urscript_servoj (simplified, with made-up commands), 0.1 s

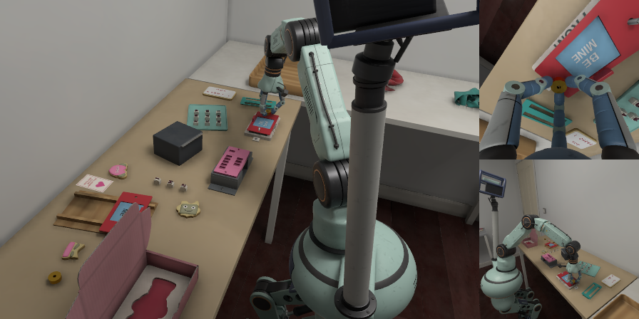R joints 62 36 78 11 61 -83, 266 -516 892, 1 0 -100, 96 27 1, 21, tips 0 -20 146, 17 10 146, -14 9 146. Torso joints 178. Base. Camera 16 793 1595, 21 -79 -58, -95 -30 7
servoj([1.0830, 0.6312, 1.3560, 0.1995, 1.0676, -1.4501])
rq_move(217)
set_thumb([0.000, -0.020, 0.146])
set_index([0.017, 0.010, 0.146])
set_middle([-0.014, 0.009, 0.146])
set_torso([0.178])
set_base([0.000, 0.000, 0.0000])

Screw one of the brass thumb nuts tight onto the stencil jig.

servoj([1.0872, 0.6305, 1.3586, 0.2032, 1.0696, -0.9241])
rq_move(243)
set_thumb([0.000, -0.014, 0.143])
set_index([0.006, 0.003, 0.141])
set_middle([-0.004, 0.002, 0.140])
set_base([0.000, 0.000, 0.0002])
